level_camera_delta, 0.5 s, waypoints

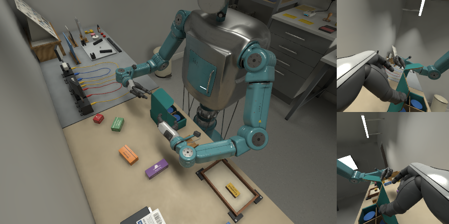R -113 664 719, 88 35 -32, -16 -41 -90, 44, tips 13 5 124, 15 84 125, 6 43 74. L -3 664 553, 4 35 94, 89 41 -19, 44, tips 13 -4 124, 15 -84 125, 6 -44 74. Base. Camera 835, 0 74 67, 100 0 0

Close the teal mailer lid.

R527500478499500499489t504511500i500501500m500500500 L491500533501499500489t504489500i500500500m500500500
